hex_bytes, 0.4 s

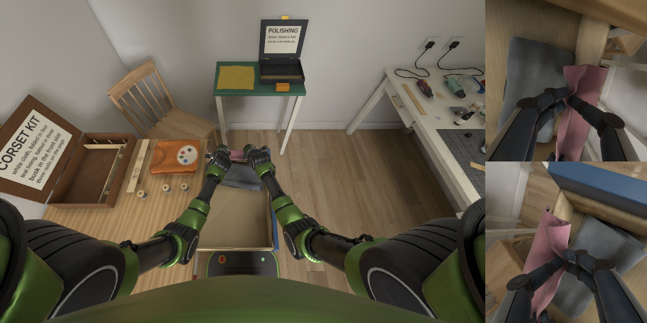R 41 882 523, 0 96 29, 47 26 -84, 0, tips 0 -12 145, 12 3 146, -12 4 146. L -100 884 520, -1 96 29, -7 -29 95, 0, tips 0 10 145, 12 -4 146, -12 -5 147. Base. Head 0 60. Camera 1647, 0 87 50, 100 0 0

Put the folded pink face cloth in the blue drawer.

7619218E48097EB7ACFFF80080080080080080080080080081369B8E17FD8097B7FFF800800800800800800800800800800800800800800
